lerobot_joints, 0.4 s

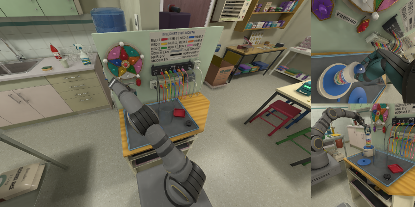R joints -32 46 -20 56 -23 69 80, 617 116 259, 1 0 -100, 58 -81 1, 18, tips 11 18 105, 13 60 105, 6 36 62. Torso joints 569. Base. Head -18 44. Camera 18 135 766, 68 -22 -69, -31 -95 0
{"j1.pos": -32.0, "j2.pos": 46.1, "j3.pos": -20.0, "j4.pos": 56.2, "j5.pos": -22.6, "j6.pos": 69.0, "j7.pos": 80.4, "grip.pos": 22, "thumb_x.pos": 11.3, "thumb_y.pos": 17.7, "thumb_z.pos": 104.9, "index_x.pos": 12.9, "index_y.pos": 60.4, "index_z.pos": 105.2, "middle_x.pos": 5.7, "middle_y.pos": 36.4, "middle_z.pos": 62.1, "t1.pos": 569.5, "forward.pos": 0.0, "left.pos": 0.0, "turn_left.pos": 0.0, "pan.pos": -18.0, "tilt.pos": 44.0}

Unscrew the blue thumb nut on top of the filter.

{"j1.pos": -31.7, "j2.pos": 48.8, "j3.pos": -20.1, "j4.pos": 52.0, "j5.pos": -21.8, "j6.pos": 73.0, "j7.pos": 81.8, "grip.pos": 1, "thumb_x.pos": 13.0, "thumb_y.pos": 27.7, "thumb_z.pos": 102.9, "index_x.pos": 13.8, "index_y.pos": 52.9, "index_z.pos": 104.5, "middle_x.pos": 5.7, "middle_y.pos": 36.4, "middle_z.pos": 61.3, "t1.pos": 569.4, "forward.pos": 0.0, "left.pos": 0.1, "turn_left.pos": 0.0, "pan.pos": -17.9, "tilt.pos": 44.0}
